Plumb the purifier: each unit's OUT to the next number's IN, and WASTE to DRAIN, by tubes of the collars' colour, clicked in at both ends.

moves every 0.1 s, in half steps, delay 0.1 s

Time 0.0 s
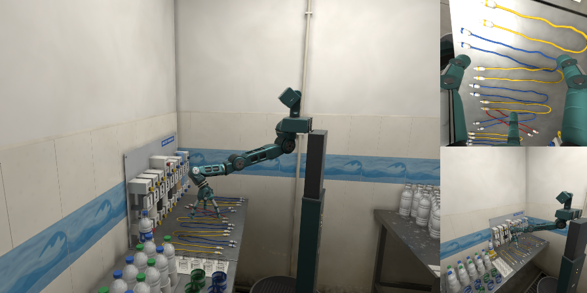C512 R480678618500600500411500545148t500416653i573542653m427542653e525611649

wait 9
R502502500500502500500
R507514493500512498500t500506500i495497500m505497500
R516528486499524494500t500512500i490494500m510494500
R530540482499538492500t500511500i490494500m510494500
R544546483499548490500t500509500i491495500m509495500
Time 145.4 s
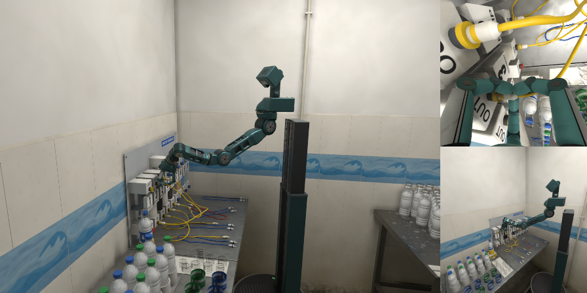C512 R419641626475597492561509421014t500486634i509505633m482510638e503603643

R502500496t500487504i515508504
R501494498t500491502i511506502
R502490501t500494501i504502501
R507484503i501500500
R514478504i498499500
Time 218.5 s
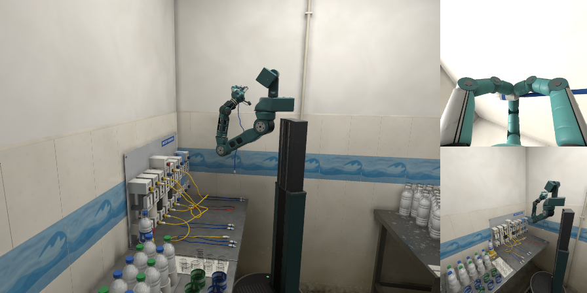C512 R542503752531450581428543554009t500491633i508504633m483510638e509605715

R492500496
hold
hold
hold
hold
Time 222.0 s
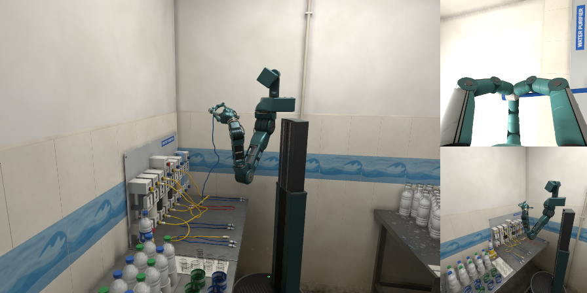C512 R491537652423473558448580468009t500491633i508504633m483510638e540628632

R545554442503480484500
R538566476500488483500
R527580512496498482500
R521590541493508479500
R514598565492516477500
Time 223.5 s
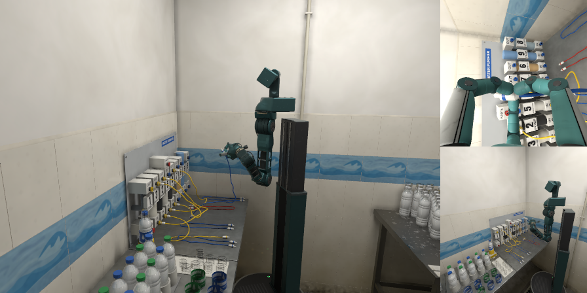C512 R507611691445535575492588453009t500491633i508504633m483510638e573645679

R486612577477514466500
R478614576477512466500
R470614572478510467500
R462616568475506471500
R456616562472500476500
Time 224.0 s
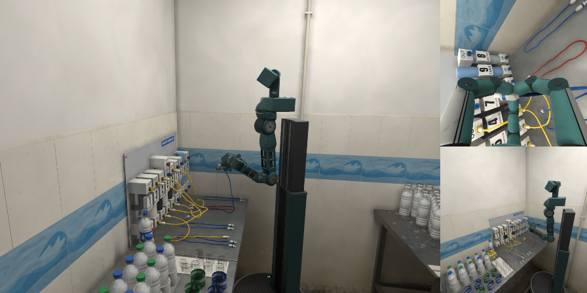C512 R502642710467563570510576436009t500491633i508504633m483510638e580644678

R441614550469494479500
R425608539468488481500
R404598523467480484500
R388586512466476488500
R377578505468474492500
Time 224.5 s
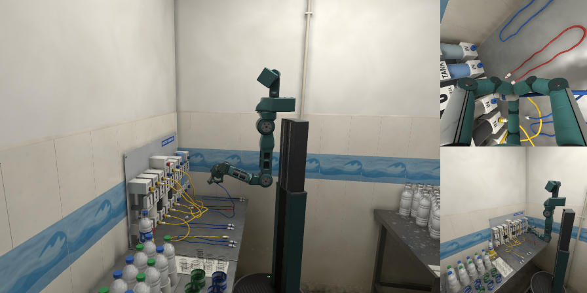C512 R483670719474585546529552420009t500491633i508504633m483510638e568645674

R375576501466472495500
R382582503461470492500
R389586505459468491500
R391584502465472491500
R392574495477476493500
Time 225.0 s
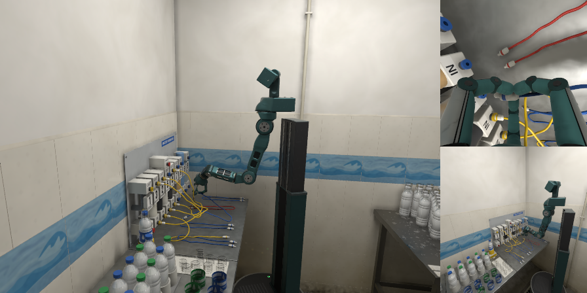C512 R456692719475596510552522417009t500491633i508504633m483510638e543641681

R406554484490482495500
R426530477499488498500
R454510478503492501500
hold
R495498498i483490485m528484477
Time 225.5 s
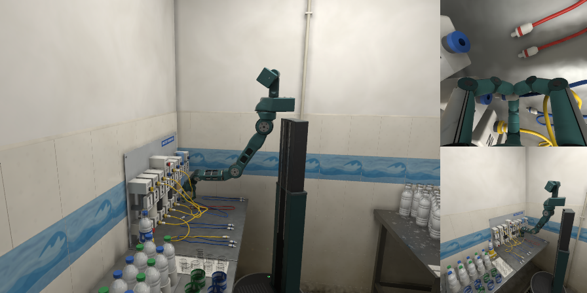C512 R441701715478597504560516422009t500491633i508504633m483510638e527633684

Rt500508494i487492489m524486482
Rt500507495i487493491m523486484
Rm524486483
Rt500508494i487493490
hold
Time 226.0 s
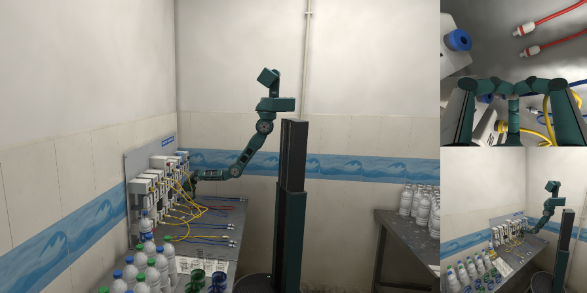C512 R440701715477597504560517422009t500491634i508504634m483510639e527633684

hold
hold
R500498500
R497498499
hold
R497498499
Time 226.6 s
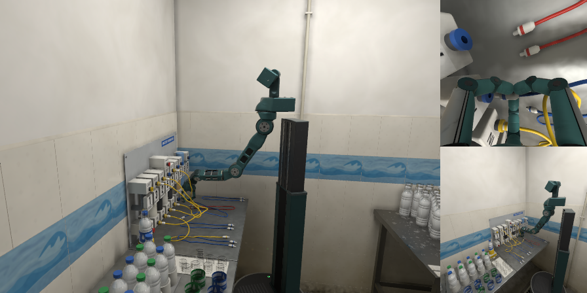C512 R440700715477597504560517422009t500491634i508504634m482510639e527633684

hold
hold
hold
R496500501501500497500
R492500501501500496500
R488498502501500496500
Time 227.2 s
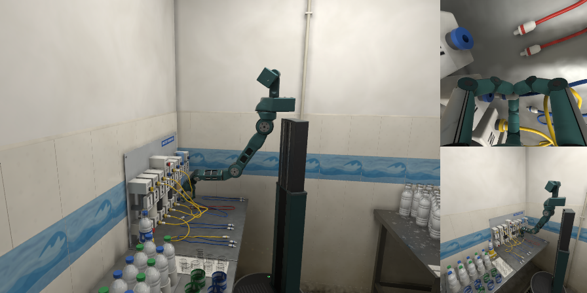C512 R439700715478598504560517422009t500491634i508504634m482510639e525632685

R488498502
R488498502
R490500501
R488496502
R486496503t500509493i486492488m525485480
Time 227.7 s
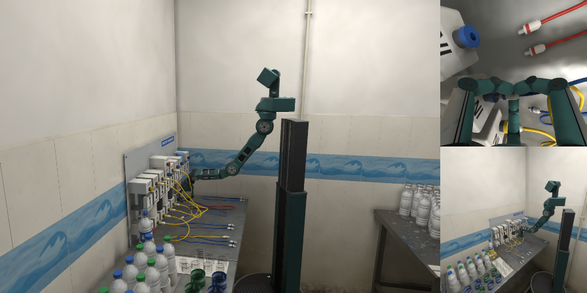C512 R437700716480598504560516422009t500491634i508504634m482510639e521630685

R488496502t500511492i484491486m527484478
Rt500512491i482490484m529483475
Rt500513490i481489483m530483474
hold
hold
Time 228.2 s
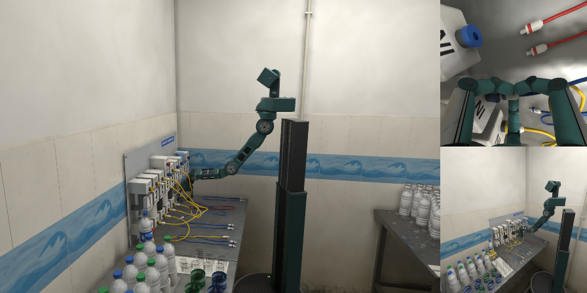C512 R436700716480598504561516422009t500491634i508504634m483510639e520629685

hold
hold
hold
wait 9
R488494502
R482494504
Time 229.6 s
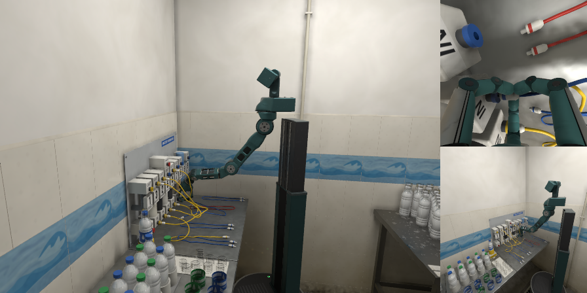C512 R436700716481598504561515422008t500492634i507504634m482510639e520629686

R476492504
R472490505
R468490505
R464490506
hold
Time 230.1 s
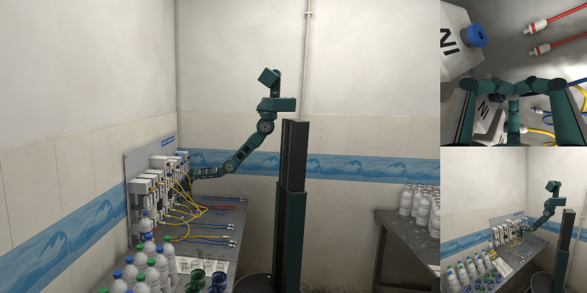C512 R435700716482598504561515422008t500493634i507504634m482510639e516626686

hold
hold
hold
R480492503
R490494501
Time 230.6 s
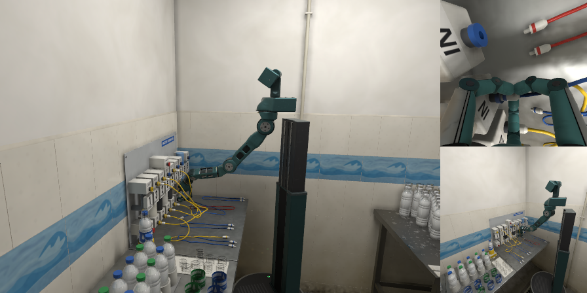C512 R435700716481598504561515422008t500492634i507504634m482510639e517626686

R500498500
R506500498
R508500497
hold
hold
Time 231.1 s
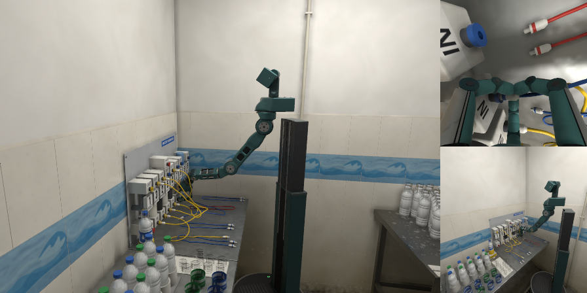C512 R435700716479598504561516422008t500492634i507504634m482510639e520629686

hold
R504502499t500506494i488493489m524486481
Rt500494500i502501498m510494492
R504500499t500485504i512507502m499501497
R503500497t500485504i514508503m497501497
R503500497t500488502i514508503m497502497
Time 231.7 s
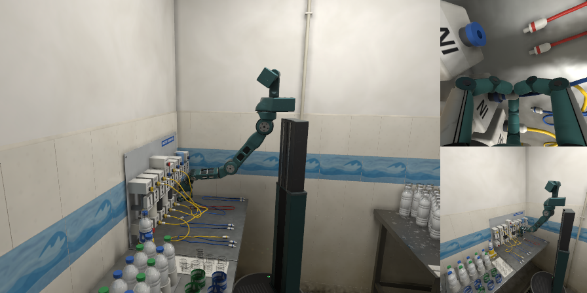C512 R435700716480598504560516422019t500483636i512507634m481511638e520629685

R503498497t500496500i507504502
R503494497i501501500m499500500
R506486498t500501500
R509476497
R520470495
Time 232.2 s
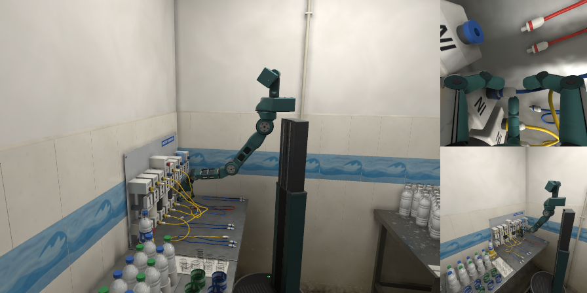C512 R436698715480598504560516422032t500476637i521512636m479512636e522630685

R526470495
R520480497
hold
hold
hold
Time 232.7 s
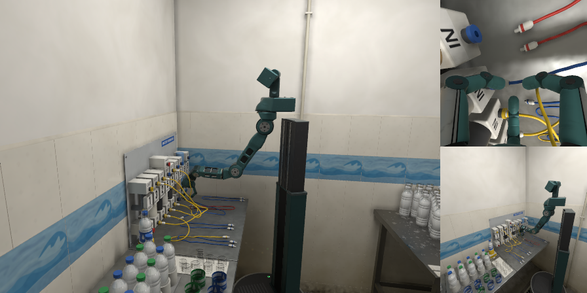C512 R440693714480598504560516422031t500476637i521512636m479512636e527633684

hold
hold
R522490509498500501500
R546484518494498500500
R567492528498486501500
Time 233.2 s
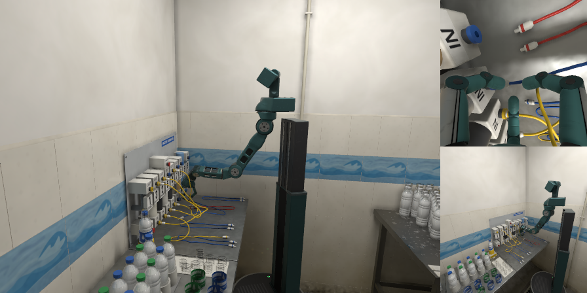C512 R443692715480598503560515422031t500476637i521512636m479512636e531636684

R568510531506472500500
R544544529509464497500
R510570522506464494500
R482570510502474495500
R473552503499486496500
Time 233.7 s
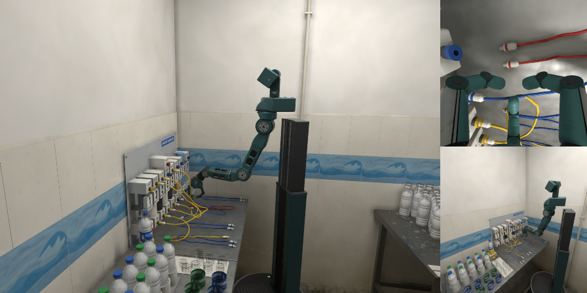C512 R453701722482598502578516440031t500476637i521512636m479512636e537638687

R482526498497496499500
Rm501500500
hold
R500498500
hold
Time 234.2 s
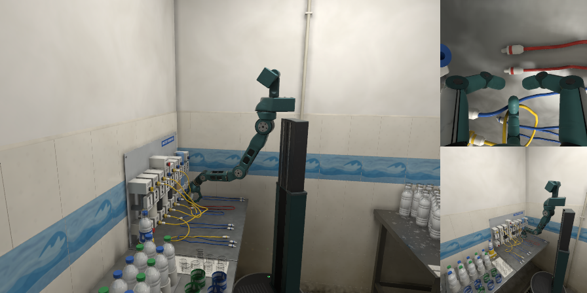C512 R450706721482598500581514442031t500476637i521512636m480512636e534637688

hold
R498502501
Rm500500501
hold
R501506502
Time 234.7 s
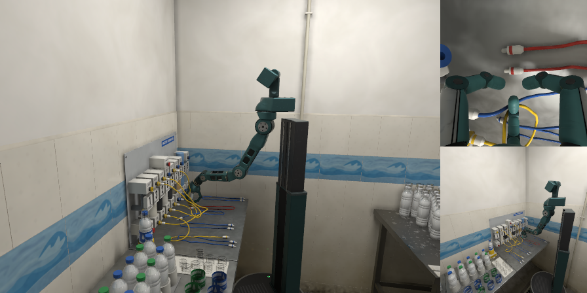C512 R450706721483598500580514442031t500476637i521512636m480512637e534637688

R500522506
R500538511
R500544513
R500542511
R500540506
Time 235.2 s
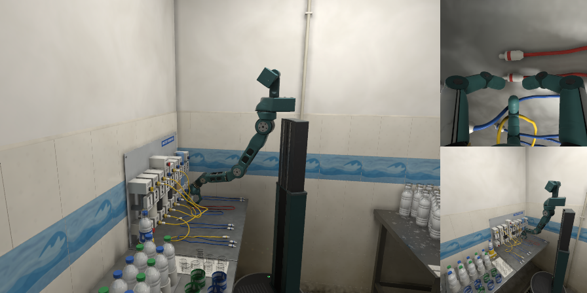C512 R450713724483598500580514442031t500476637i521512636m480512637e530634690

R501534502
R500526500
R502516499
R503510501
Rm499500500
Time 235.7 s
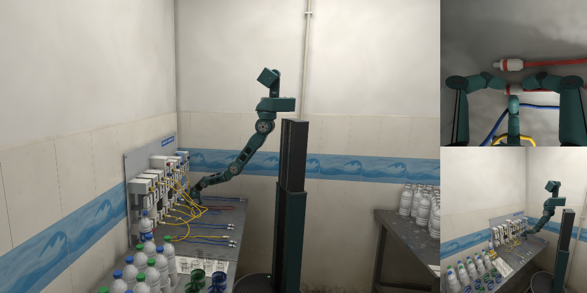C512 R450719724482598499580514442031t500476637i521512636m480511637e527632692

hold
R504506499
hold
Rt500505499i496498500m503498500
hold
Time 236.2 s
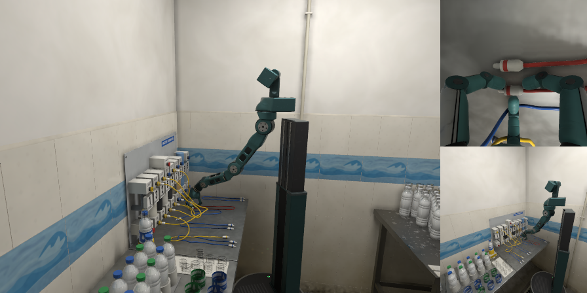C512 R449719724482598499580514442029t500478637i520512636m480512636e527632692

Rt500505500i496498500m504498501
Rt500503500i496498500m503498501
Rt500503500i496498500m503498501
Rt500503500i496498500m504498500
Rt500500499i498499499m502499499
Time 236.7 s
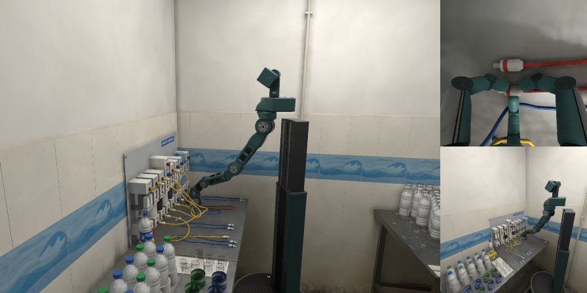C512 R449719724482598499580514442019t500483637i515509637m483510637e527632692

R504508501t500508495i489494492m511493493
Rt500514490i481489484m519489485
Rt500517487i478487480m523487480
Rt500515489m524486479
Ri481489483m525485480
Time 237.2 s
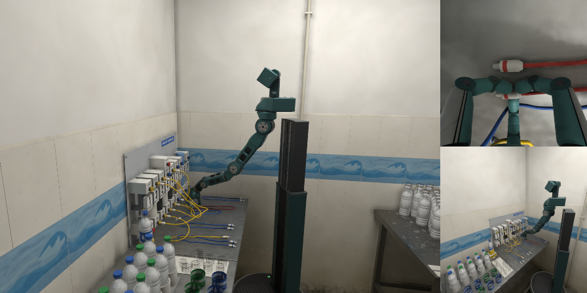C512 R450719724482598499580514442012t500490633i510506634m482510635e526632692

R502506499t500512491
hold
R504508499
hold
Rt500513489i481489482m527485480
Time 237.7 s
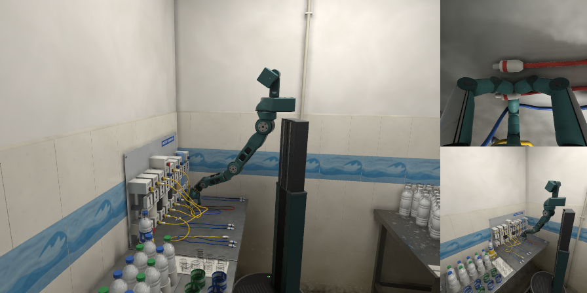C512 R449720724482598499580514442011t500491634i509505634m482510635e526631692

hold
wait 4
R516486497504502499500
R531466491507506502500
R549446487506510504500
R560430490505516507500
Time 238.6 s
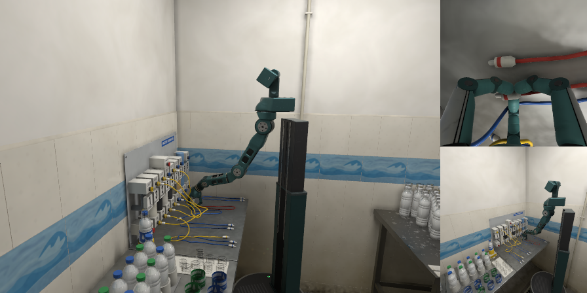C512 R455714723481598503578517439011t500491634i509505635m482510636e537638687

R571420497505520507500
R575414510507524508500
R567404523510528509500
R545394533515526512500
R521386535519522512500
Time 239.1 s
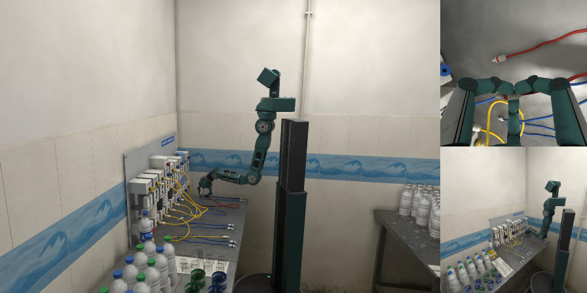C512 R471691726474595515562528427010t500491634i509505635m482510636e557644679

R502380531523518511500
R493378523525514510500
R489376517525512512500
R490376514525512512500
R494376508525514512500
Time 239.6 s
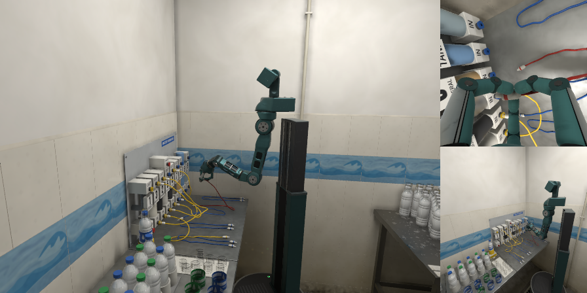C512 R470659733467586538548550428010t500491634i509505635m482510636e555644679

R503378501524514513500
R511378496524516515500
R523380494525520517500
R538386493524524519500
R550390491524528521500
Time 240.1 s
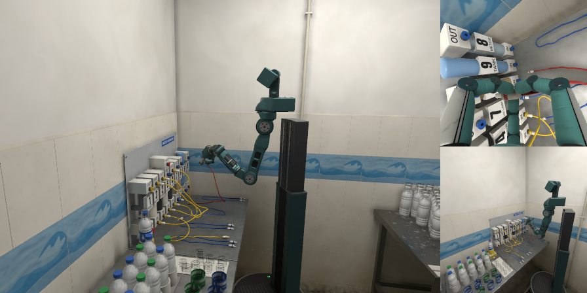C512 R474628733464571561528570435010t500491634i509505635m482510636e549643678

R556392491526530525500
R557392493524530528500
R551390495524528528500
R539386497523524530500
R523384498523518530500
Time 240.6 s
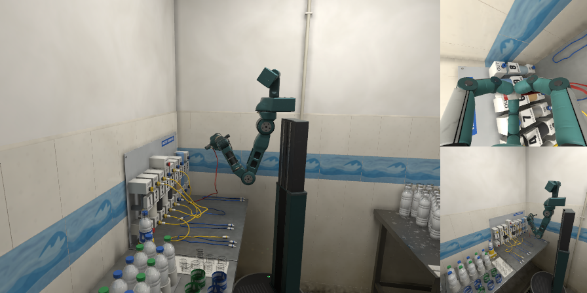C512 R488599731467547582494586448010t500491634i509505635m482510636e543641675

R511380500521514529500
R503378503520510527500
R499378504520506527500
R500378506518504528500
R502376506518504528500
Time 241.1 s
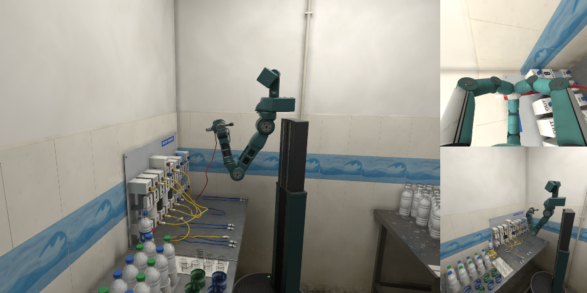C512 R489567732466524591469588465010t500491634i509505635m482510636e523632674

R505378507517504526500
R509380507519502525500
R513380506520500527500
R518378504521500531500
R520378504521500531500
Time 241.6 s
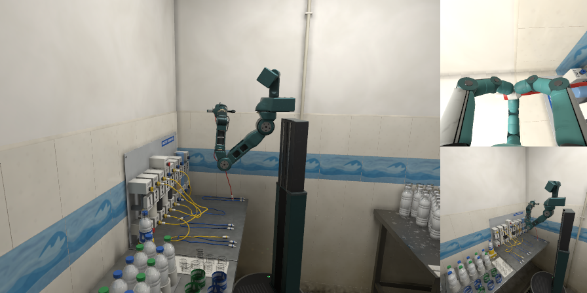C512 R492535734464500593448583480010t500491634i509505635m482510636e504616676

R522378503521498531500
R523380500521498529500
R523390500518498528500
R517414500515500520500
R511444500511500513500
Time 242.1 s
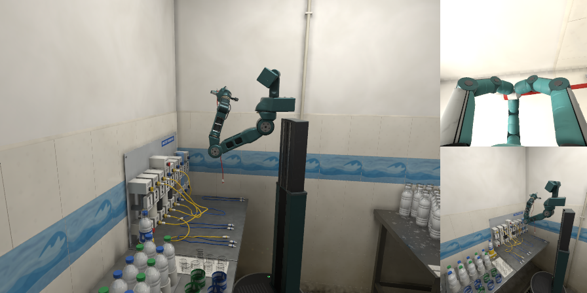C512 R497506734466477591430571492010t500491634i509505635m482510636e492597681

R506474498
hold
hold
hold
hold
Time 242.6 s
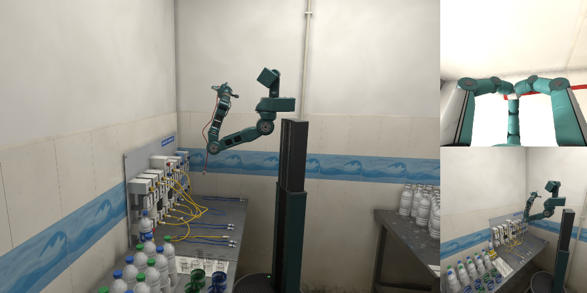C512 R498503734467474591428569494010t500491634i509505635m482510636e491595682

hold
hold
hold
hold
hold
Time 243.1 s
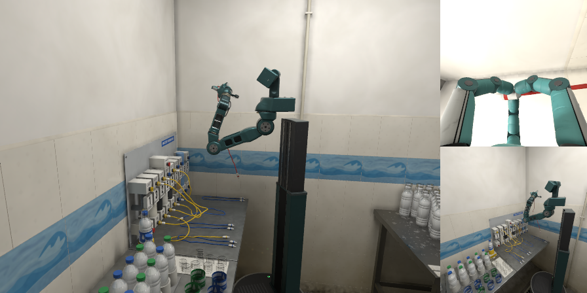C512 R498503734467474591428569494010t500491634i509505635m482510636e491595682

hold
hold
hold
hold
hold
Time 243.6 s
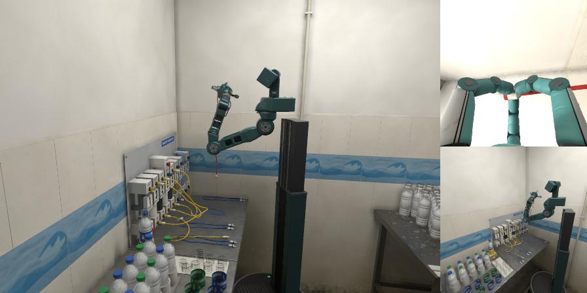C512 R498503734467474591428569494010t500491634i509505635m482510636e491595682

hold
hold
hold
hold
hold
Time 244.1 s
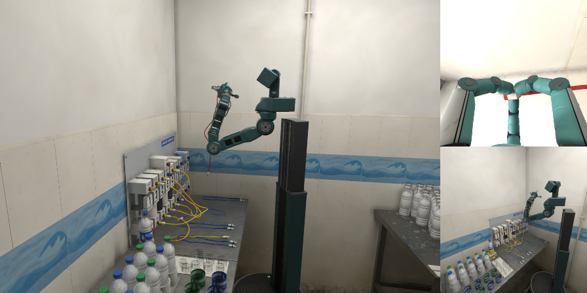C512 R498503734467474591428569494010t500491634i509505635m482510636e491595682

hold
hold
hold
hold
hold
